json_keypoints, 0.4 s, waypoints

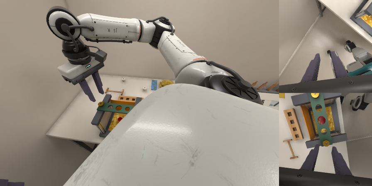R 427 -200 253, 4 0 -100, -8 100 0, 40. L 339 109 268, 0 0 -100, -34 -94 0, 35. Base. Head -57 46. Camera 114 -67 558, 38 -58 -72, -84 -55 0
{"right": {"points": [422.8, -200.6, 372.9, 429.9, -230.1, 252.9, 425.0, -170.1, 253.0]}, "left": {"points": [338.6, 108.9, 387.9, 329.6, 83.1, 267.8, 348.2, 134.8, 267.9]}, "base": [0.0, 0.0, 0.000], "head": [-0.994, 0.804]}

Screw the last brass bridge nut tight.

{"right": {"points": [426.3, -198.2, 349.6, 444.8, -222.7, 229.7, 408.6, -174.5, 229.5]}, "left": {"points": [338.4, 108.8, 387.8, 329.6, 83.2, 267.8, 348.1, 134.6, 267.9]}, "base": [-0.2, -0.1, 0.000], "head": [-0.993, 0.803]}
